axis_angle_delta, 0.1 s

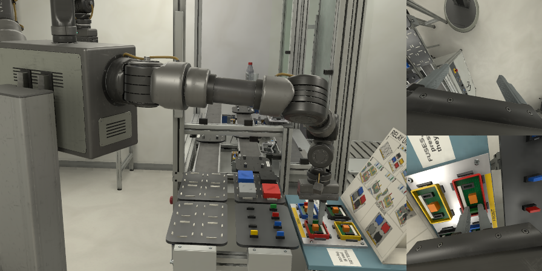R 434 -592 29, 0 -1 -100, -49 87 -1, 18. L 373 295 437, 0 0 -100, 0 100 0, 110. Base. Camera -731 -928 598, 82 52 -26, 54 -84 2

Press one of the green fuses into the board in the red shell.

right position: 0.0 -0.1 -0.7; rotation: 0.57 0.78 0.26 0.3; gripper: 0.0
left position: 0.3 -0.3 0.0; rotation: 0.71 0.71 0.01 0.2
base: 0.0 0.0 0.0
